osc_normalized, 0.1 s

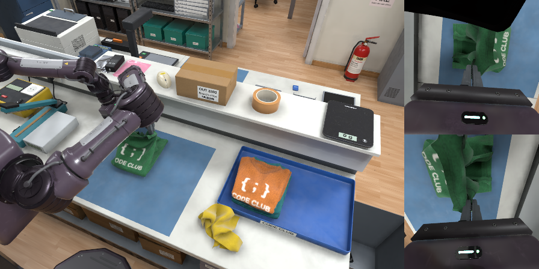R 565 -178 147, 3 0 -100, 100 6 3, 3. L 557 -44 149, 5 -30 -95, -100 -6 -4, 3. Base. Camera -108 -712 975, 64 28 -72, 40 -92 -1

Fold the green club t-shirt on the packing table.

[0.054, -0.002, -0.077, 0.003, 0.017, -0.001, 1.00, 0.053, 0.001, -0.073, 0.003, 0.023, -0.001, 0.92, 0.000, 0.000, 0.000]
